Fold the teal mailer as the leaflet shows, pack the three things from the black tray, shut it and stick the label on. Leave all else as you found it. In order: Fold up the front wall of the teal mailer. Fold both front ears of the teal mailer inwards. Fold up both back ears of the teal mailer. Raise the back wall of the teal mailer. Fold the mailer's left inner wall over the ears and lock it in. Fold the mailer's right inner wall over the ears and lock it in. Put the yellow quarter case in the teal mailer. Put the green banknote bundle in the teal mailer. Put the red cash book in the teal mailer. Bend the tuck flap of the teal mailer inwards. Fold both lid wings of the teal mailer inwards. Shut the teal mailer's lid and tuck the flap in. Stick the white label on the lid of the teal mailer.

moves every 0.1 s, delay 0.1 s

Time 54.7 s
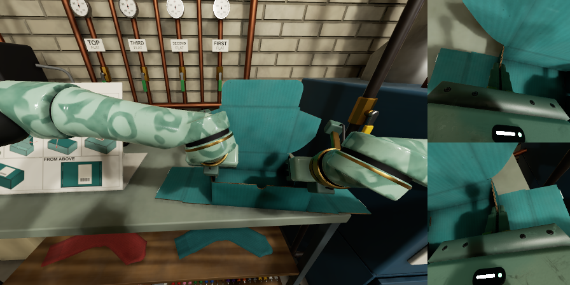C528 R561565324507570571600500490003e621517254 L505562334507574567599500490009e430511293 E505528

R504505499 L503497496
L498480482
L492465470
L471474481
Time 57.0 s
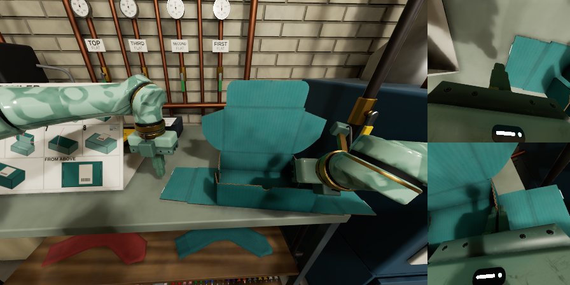C528 R562565324507569572600500490003e622518254 L463568330500600500600500491000e405515286 E505528

L503518501
L502517501
L502511500
L505505499
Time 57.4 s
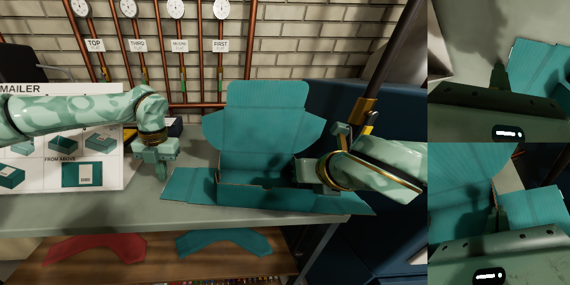C528 R562565324507569572600500490003e622518254 L464574330500600500600500491000e405519288 E505528

L508503499
L511503499
L511503499
L509503499
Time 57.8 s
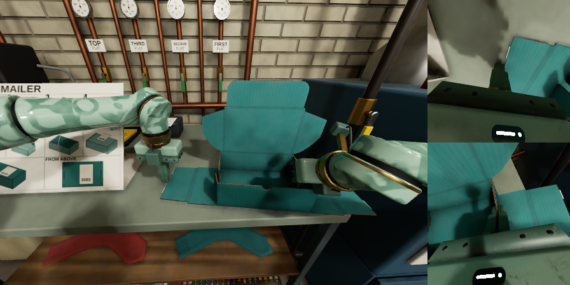C528 R562566324507569572600500490003e622518254 L466574330500600500600500491000e407519289 E505528

L508502499
L507496499
L507488499
L508481499
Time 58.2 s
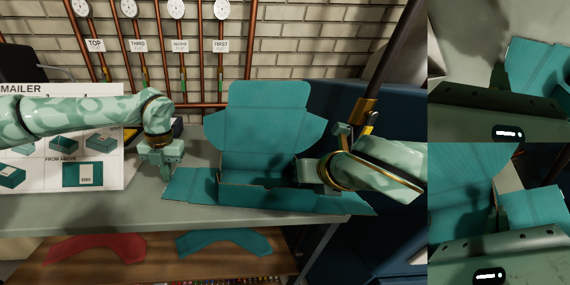C528 R562565324507569572599500490003e623518253 L467573330499600500600501491000e409517289 E505528

L511479498499501497500
L515480498499501492500
L518483498499500485500
L522488497498500478500
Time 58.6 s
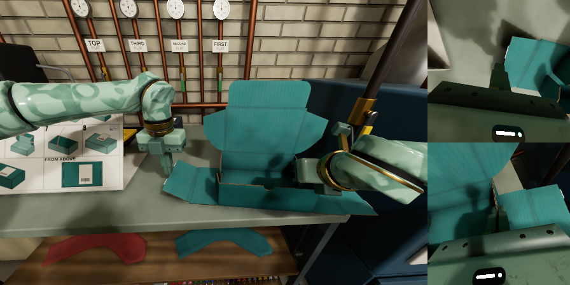C528 R563566324508569572599500489003e622518253 L471564329506600500599494491000e408516288 E505528

L525495498497501474500
R497504501500500501500 L524507501498501472500
R499504501500500503500 L517513507501498473500
R499504500500500505500 L510518511504496478500
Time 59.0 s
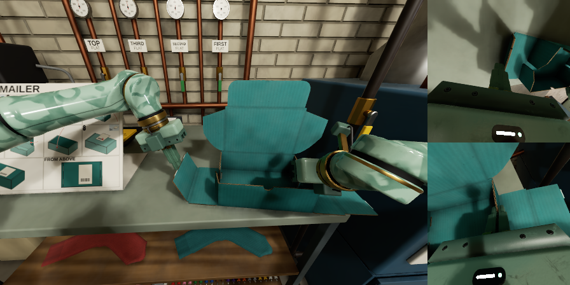C528 R562565324507569572599501489003e622518253 L479563329537593497592463491000e402525288 E505528

R500504500500500506500 L507520513506496485500
R499504500500499506500 L508520512507495492500e491516496
R500504501500499504500 L510513510508494496500
L511504506507495499500
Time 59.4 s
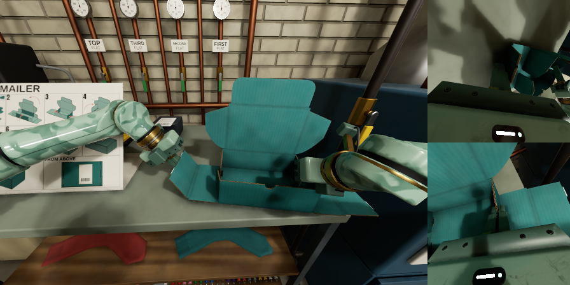C528 R563565324503569572599507489003e625520251 L483571334558581508582443492000e395537285 E505528

L512499503506496499500
R498504501500499499500 L512493501506496499500
R497504501499499497500 L510487500506496498518
R496504501499500496500 L510483499505496496500
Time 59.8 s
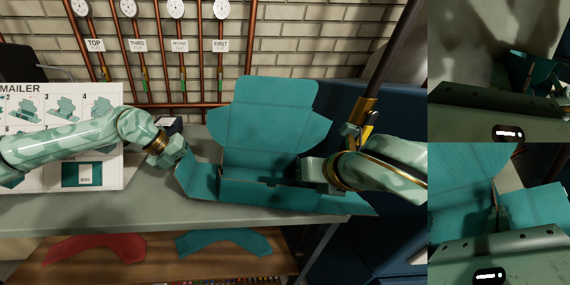C528 R563565324503569572599507489003e625520251 L487570336558579520581442492000e395536285 E505528

R496505501500500495500 L511483497505496495534
R495505501500500496500 L514484497504497495500
R497505501 L513483499503497495508
R498505501500500498500 L513479500504497496500
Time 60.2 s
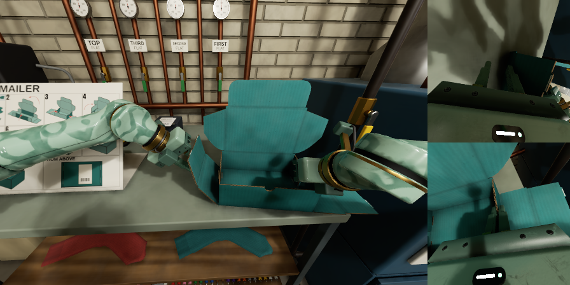C528 R562565324506570571599501490003e623518253 L491563335562573528578437493041e395535285 E505528

L515477499504497498505
L518477498504497499500
L520479497504497500505
L524487497504497502500
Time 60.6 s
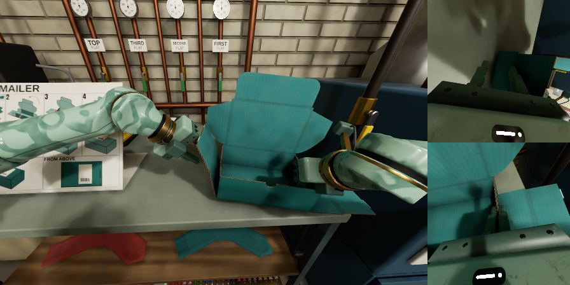C528 R562565324504570572600503491004e624519252 L496554335563570534576436493045e398532287 E505528

L527496496504498504503
L530509495504499508500
L532522494503499513500
R501501502500500500500 L500501501499500500500 B500500500
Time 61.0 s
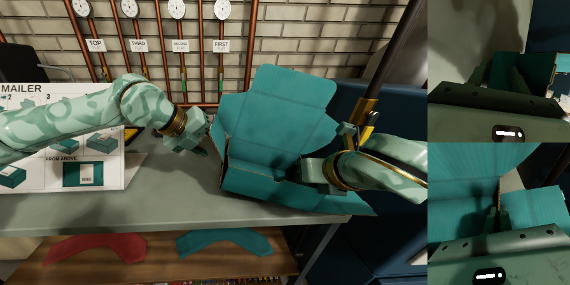C528 R564565324503570572600503493010e626520251 L505549335561568541577436492052e406528291 E505528

hold
hold
L501499500
hold
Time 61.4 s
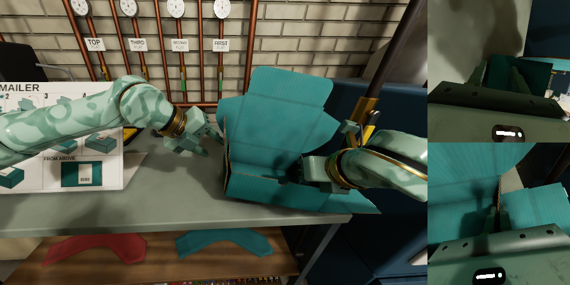C528 R563564324502570571600504493007e625520250 L503549335562568539575435493052e403528289 E505528

R498503499500500499500
hold
hold
hold
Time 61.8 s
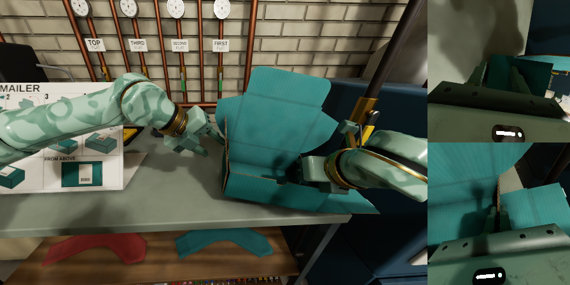C528 R563564324503570571600504492007e625520250 L503549335561568540576436493052e403528289 E505528

R497505500500501496500 L490499499501500502500
R496507501501502495500 L479499498501500505500
R496509501501502496500 L474500499501500504497
R498510500500501498500 L474501501
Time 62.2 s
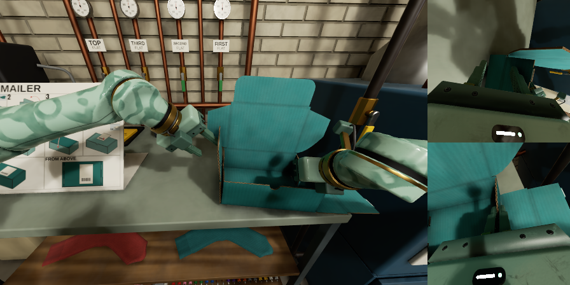C528 R563565324507569572600500490003e623519253 L497548335558570541579439492052e401527288 E505528

R498510500 L474502502
L474501503
L484501502
hold
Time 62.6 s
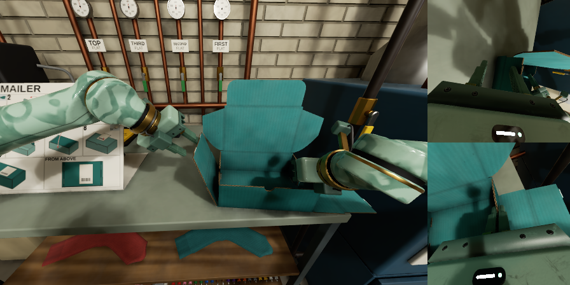C528 R562565325507569572600500491003e623519253 L486549336558571541579440492049e393529283 E505528

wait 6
L501500501
hold
hold
hold
L511500500499499498505
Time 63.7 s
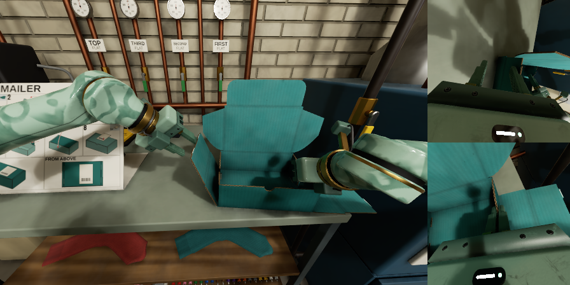C528 R562565324507569572600500491003e623519253 L486549336558571541580440492049e392529282 E505528

L521500498499498496507
L524499498500498496500e512496508
L523499498500499497500
L522500499500500498500
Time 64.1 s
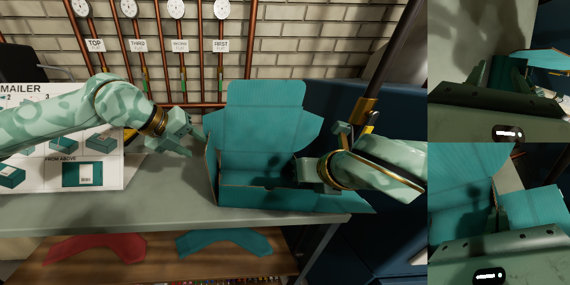C528 R562565324507569572600500491003e623519253 L493549335560569542577436494056e396529285 E505528

L523502499500500498500
L523505499500500499500
L523508499500500502500
L522512499501500507500
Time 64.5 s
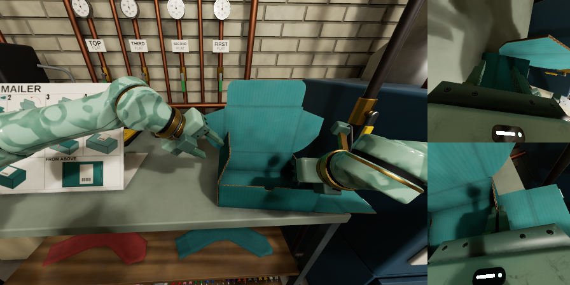C528 R562565325507569572600500491003e623519253 L503550334561567542575435494056e402529289 E505528

L521515499502499512497
L516519499502500517500
L510522499502500520492
L505525500501500522500
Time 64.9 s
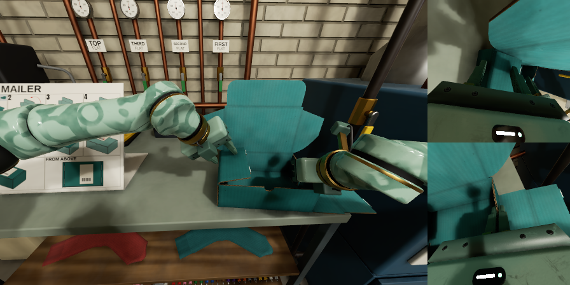C528 R562565325507569572600500490003e623519254 L511556334546577545587452493049e418521294 E505528

R499510500 L504528500500500523491
L501527501500501522500
L500524501500501520496
L498519501500500518500
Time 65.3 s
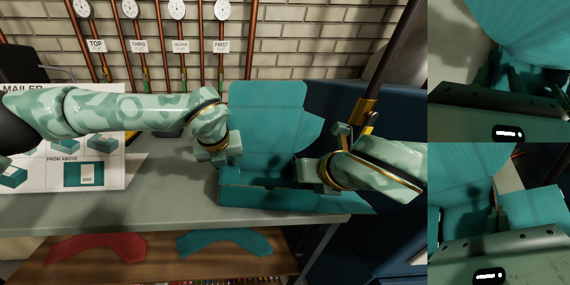C528 R562565325507569572600500490003e623519254 L511564334521586547598480493040e429515295 E505528

L497515501500500515485
L495507501500500509500
L497503501500500503490
L495502501499500502490
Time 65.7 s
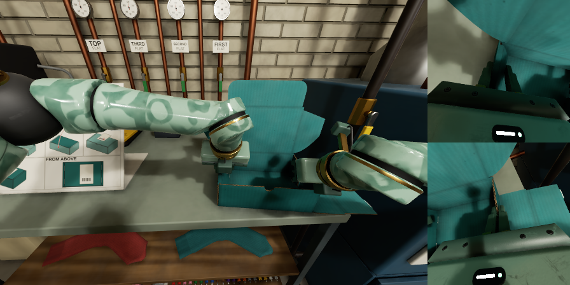C528 R562565325507569572600500490003e622519254 L510568334503588548600501493027e438510294 E505528

L494501501499500504490
L494501501499499504490
L496502501499499503490
L497502501499499503491
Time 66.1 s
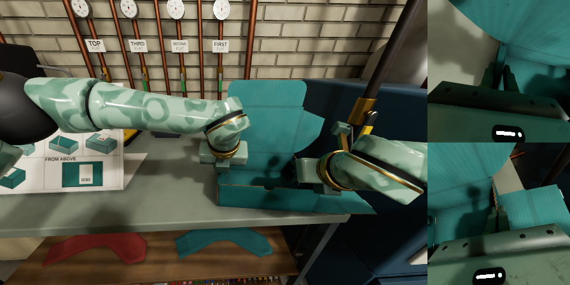C528 R562565324507569572600500490003e622519254 L508567334503588548600500492017e436510294 E505528

L498502501499499504492
L498502501499499504492
L499502501500499503493
L500502500500499503495
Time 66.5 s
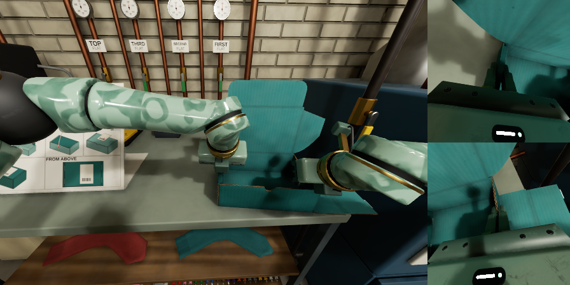C528 R562565324507569572600500490003e623519253 L508567334503588548600501492010e436510293 E505528

L501502500499499503495
L501502500499499503495
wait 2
L499502501501500506500
L497503503502501509509
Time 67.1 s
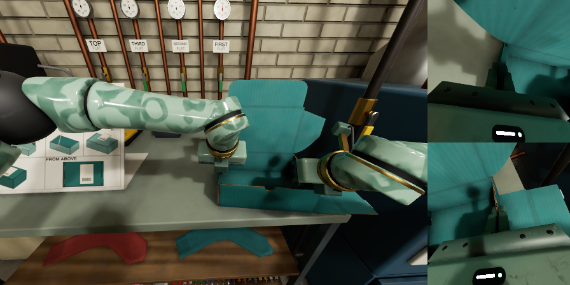C528 R562565324507569572600500490003e623519253 L508567334502588548600502491009e437510293 E505528

L497506503
L498510502501499505510
L498514502500499502494
L499511502501500501491
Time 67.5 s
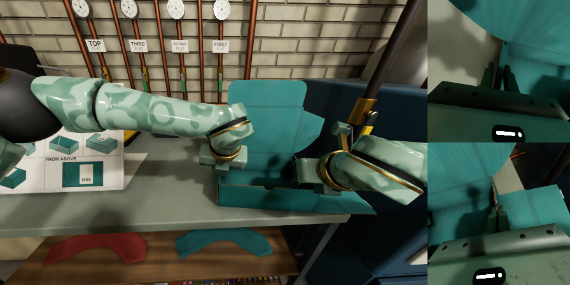C528 R562565324507569572600500490003e622519254 L507570334497587549599508491013e439510293 E505528

L498512502501500502500
L497514502501500504500
L497514502
L498514502501500502505
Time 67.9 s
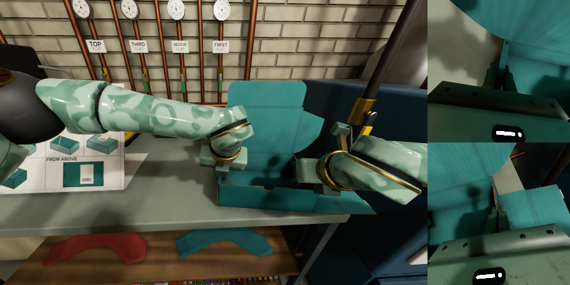C528 R562565325507569572600500490003e622519254 L507570335496587548599509491014e439510294 E505528

L498515503
L498514504
hold
L498511504
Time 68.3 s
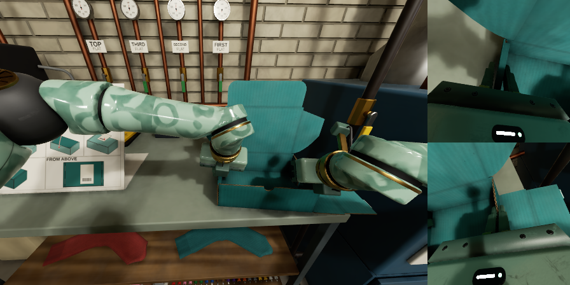C528 R562565325507569572600500490003e622519254 L507571334496589545599510490019e440511294 E505528

L500501505504500496500
L501490504503499491500
L500489505504499493500
L500494503503500497481
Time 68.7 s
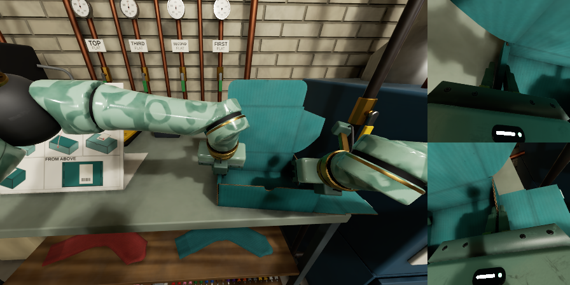C528 R562565324507569572600500490003e623519253 L507568334502589546600502491019e436511294 E505528

hold
L499500501501500500500
hold
R499509501
R499506501
R497504501 L498500501
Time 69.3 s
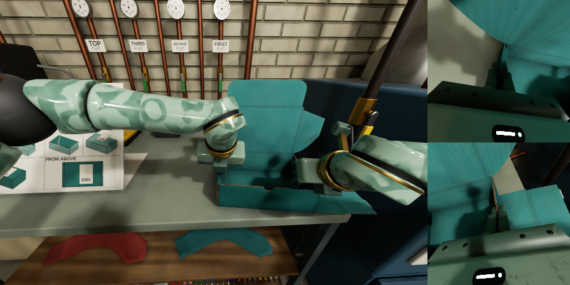C528 R562565324507569572600500490003e622519254 L507568334503588547600501491009e435511294 E505528

R490503501 L491499502
R482503502 L484498502
R476503502 L477498502
R472503502 L474498502
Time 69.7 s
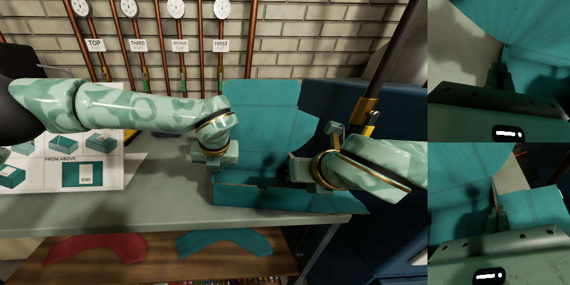C528 R556565325507569572599500490003e618517258 L501567335503588547600501491009e429510292 E505528

R468503502 L470499502e472498493
R465503503 L467499503e470498491
R463504503 L465498503
R462504503e464492523 L465498502
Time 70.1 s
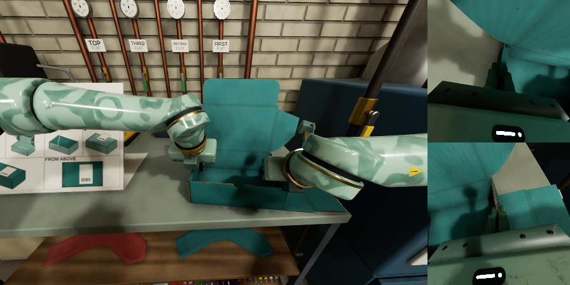C528 R542565326507569572599500490003e606513268 L487567336503588547600501491009e416510289 E505528

R463504502e463493521 L465498502
R464504502e465496519 L466498502
R466504503e466496516 L469499502
R469504503 L472499502
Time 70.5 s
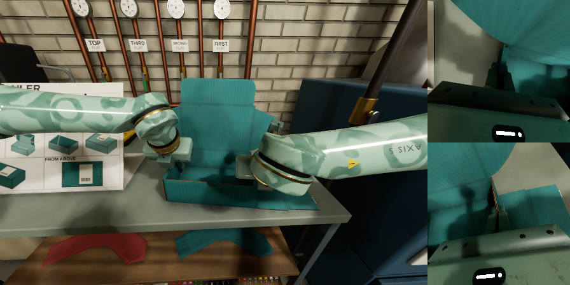C528 R527565328507569572600500490003e592511275 L472567337503588547600501491009e404512284 E505528

R474505502 L477499502
R479505501500500499528 L481500501
R487506501 L490501500
R494502498 L496503500
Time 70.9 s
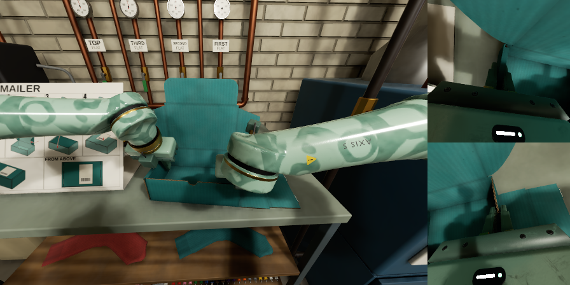C528 R519566328507569572600500491031e584510279 L464567338503588547600501492009e398513280 E505528

R497484482
R500468468
R521470478 L500500499
R544483498
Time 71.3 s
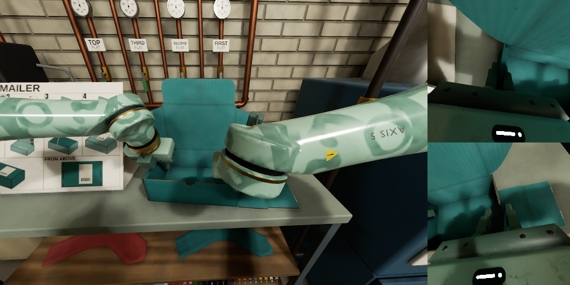C528 R519557320507569572600499491031e585505276 L464568338503588547600501491009e397514280 E505528

R552494507497500500500
R548497504494500500470
R543502500483501501500
R539508498472501502500
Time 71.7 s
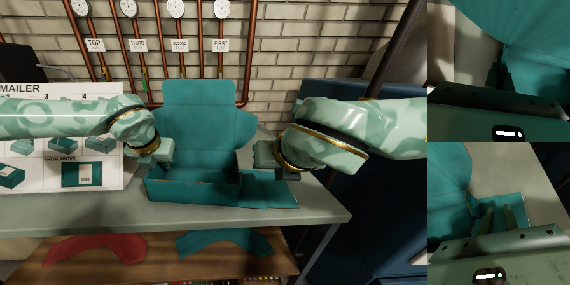C528 R543555321507578562600499490000e607508264 L464568338503588547600501491009e397514280 E505528

R535515497468500503500
R533521496467500503500
R530527497466501502500
R524529498469501502500
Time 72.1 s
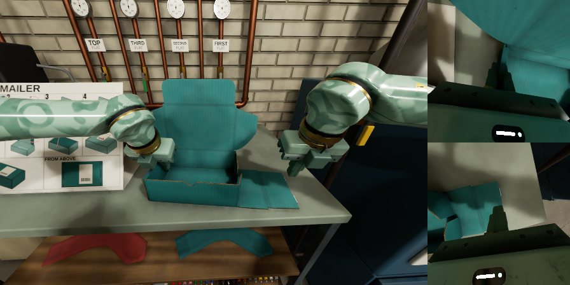C528 R557564320503598517600499490000e611513264 L464568338503588547600501491009e397514280 E505528

R514519498481500502500
hold
hold
hold
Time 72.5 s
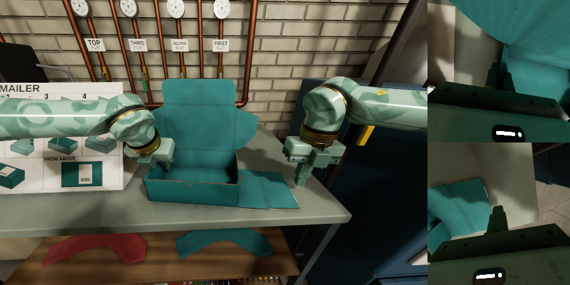C528 R561569319500600500600500490000e609515266 L464568338503588547600501491009e397514280 E505528

hold
R500500500
R500500501
hold
R500500500
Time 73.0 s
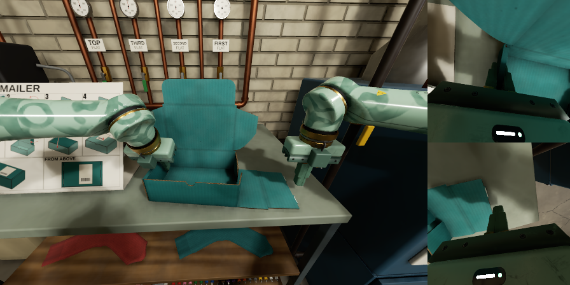C528 R561569320501600501600499490000e609515266 L464568338503588547600501491009e397514280 E505528

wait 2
R500508498 L500501500
R500515498 L500503500
R500515499
R498510500
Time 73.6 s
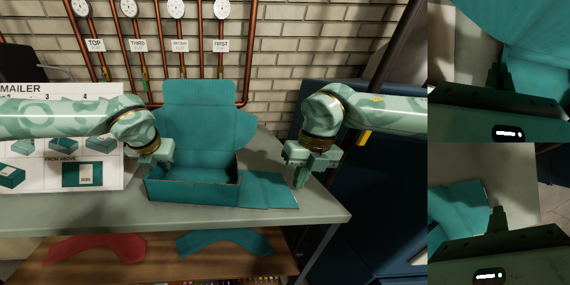C528 R561573319501600501600499490000e610518267 L464568338503588547600501491009e397514281 E505528

R495505500
R491503500499500500500
R488503500
R488503501 L499503500
